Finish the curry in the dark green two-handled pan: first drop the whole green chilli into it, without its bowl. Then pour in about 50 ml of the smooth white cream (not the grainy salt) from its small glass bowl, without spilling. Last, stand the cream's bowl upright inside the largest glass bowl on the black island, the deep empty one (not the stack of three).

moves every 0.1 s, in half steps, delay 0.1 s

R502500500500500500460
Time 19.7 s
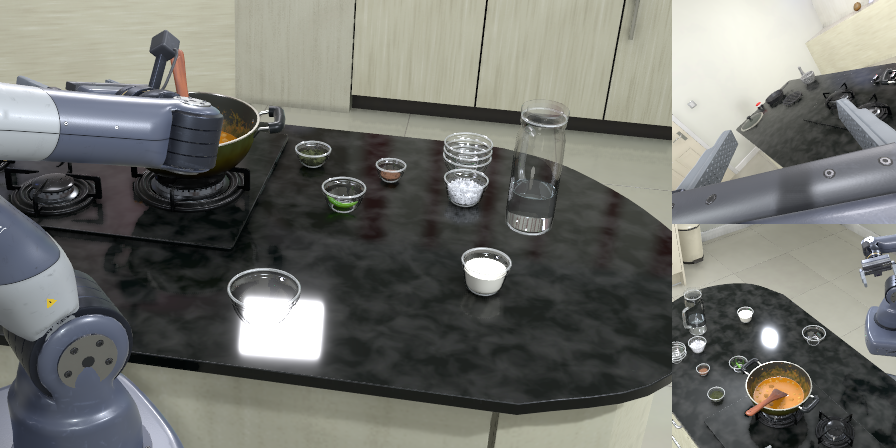C530 R424622537429508570569528567110e401585453

R503502503500498500460
R507506508500494498460
R513510515502490492460
R519518525503484486460
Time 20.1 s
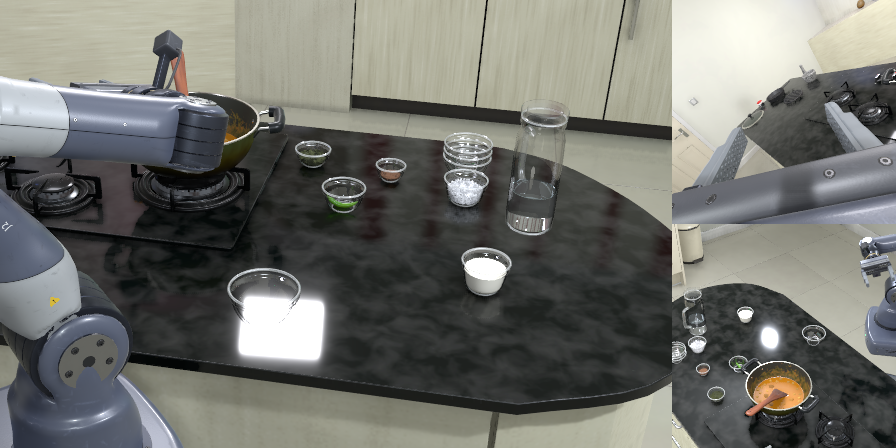C530 R425622539427508568567527569083e404584454

R527524537507480477460
R535530545513476468460
R538534549518474463460
R540534552523474460465
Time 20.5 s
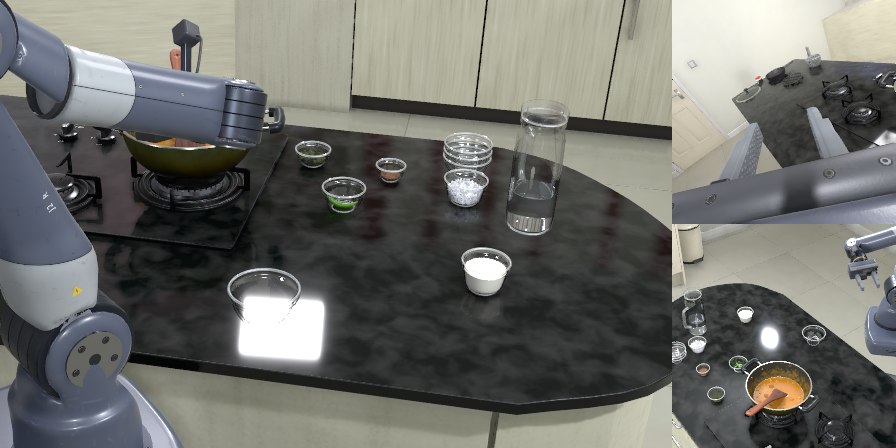C530 R431628547420519556558508581047e420578463

R539532554528472455500
R541530554531472453500
R541528554533472454500
R541528554535470454500
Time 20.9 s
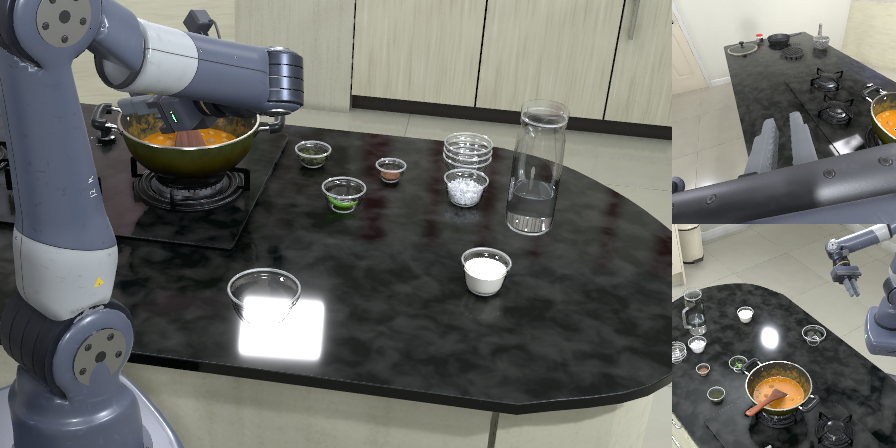C530 R440635559418536544537474589016e436575476

R541528554535466454500
R541528554535466454500
R541526554536466457500
R543526555536464457500
